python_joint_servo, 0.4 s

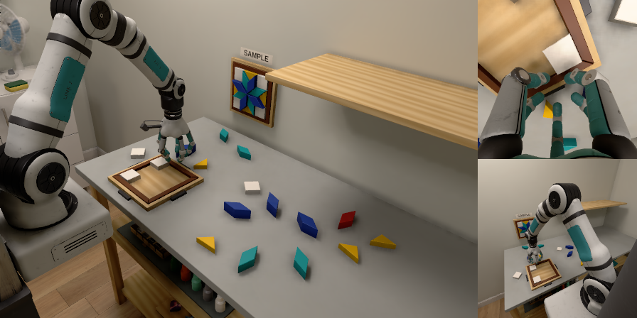R joints -17 30 106 1 43 12, 556 159 55, 0 1 -100, 100 8 0, 51, tips 0 -34 147, 31 -10 147, 20 27 146, -20 27 147, -31 -10 147. Torso joints 622. Base. Camera -114 -735 722, 64 56 -52, 68 -73 4
arm.servo_j([-0.305, 0.531, 1.851, 0.011, 0.756, 0.215])
arm.gripper.move(0.051)
arm.move_thumb(0.000, -0.034, 0.147)
arm.move_index(0.031, -0.010, 0.147)
arm.move_middle(0.020, 0.027, 0.146)
arm.move_ring(-0.020, 0.027, 0.147)
arm.move_little(-0.031, -0.010, 0.147)
torso.move(0.622)
base.move(0.000, 0.000, 0.000)

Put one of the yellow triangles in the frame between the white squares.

arm.servo_j([-0.182, 0.618, 1.702, 0.000, 0.818, -0.017])
arm.gripper.move(0.043)
arm.move_thumb(0.000, -0.030, 0.145)
arm.move_index(0.025, -0.008, 0.145)
arm.move_middle(0.017, 0.023, 0.145)
arm.move_ring(-0.017, 0.023, 0.145)
arm.move_little(-0.026, -0.008, 0.145)
